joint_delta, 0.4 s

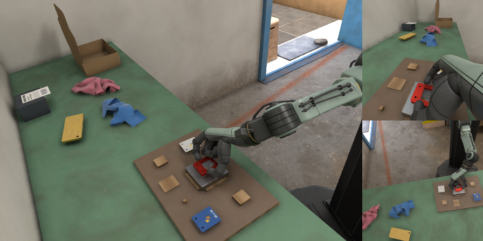R joints -17 -10 102 -41 -61 110, 558 29 51, 56 21 -80, 35 -94 -1, 28, tips 23 23 130, 22 88 131, 8 54 76, -13 52 68. Torso joints 783. Camera 651 558 657, -7 -78 -62, -98 18 -11

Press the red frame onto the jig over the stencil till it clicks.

R500506478495511512485t502523491i504478492m500500500r499500500
